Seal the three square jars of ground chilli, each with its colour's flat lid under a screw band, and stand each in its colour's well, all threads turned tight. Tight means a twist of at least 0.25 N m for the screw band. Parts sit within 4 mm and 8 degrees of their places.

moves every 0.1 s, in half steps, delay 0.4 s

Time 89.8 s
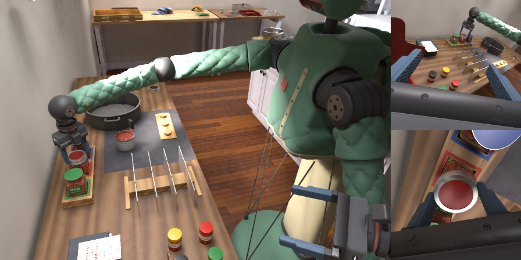C534 R387675454500600500563500577069e465622555 L544611339412518544542486589110e638710357

R502502502500518502500
R502502502500514502500
R502502502500514500500
R502502502500514500500
R502502502500514502500
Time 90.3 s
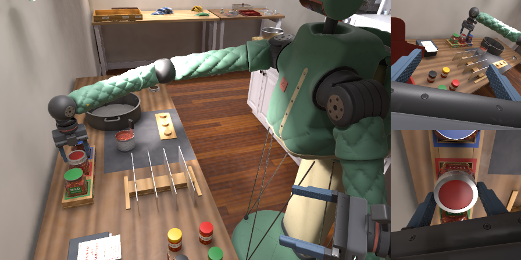C534 R387675454500600501589500546069e465624554 L544611339412518544542486589110e638710357

R502502502500516502500
R502502502500516500500
R502496502500500500500
hold
hold
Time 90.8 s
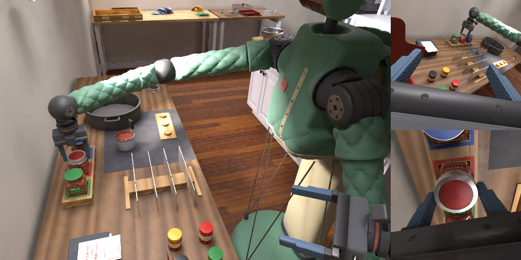C534 R387675455500600501593500536069e465624554 L544611339412518544542486589110e638710357

hold
hold
R504496503500500500516
hold
hold
